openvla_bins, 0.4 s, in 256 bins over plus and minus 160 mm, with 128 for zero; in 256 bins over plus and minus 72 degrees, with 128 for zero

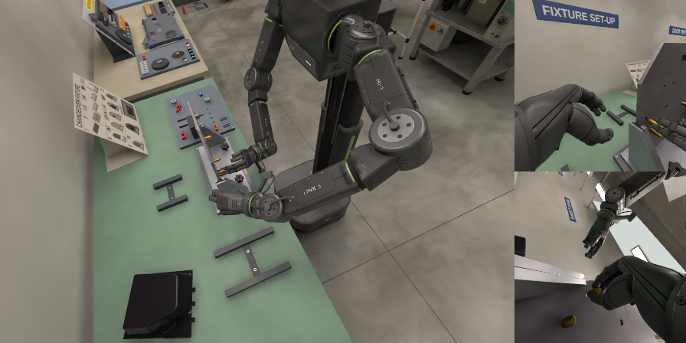R -103 -6 821, -92 36 -16, 21 8 -98, 5, tips 12 30 104, 19 48 105, 5 47 105, -9 36 47, -18 35 43. L -97 65 709, -29 -7 96, 96 -2 29, 30, tips 12 -18 104, 20 -61 106, 5 -61 106, -8 -34 56, -18 -33 50. Base. Camera 1701, -11 -57 -82

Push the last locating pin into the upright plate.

125 129 128 128 128 128 0 128 128 128 128 128 128 128 128 128 128 128 128 128 128 128 128 128 128 128 128 128 96 128 128 128 128 128 128 128 128 128 128 128 128 128 128 128 128 128 128
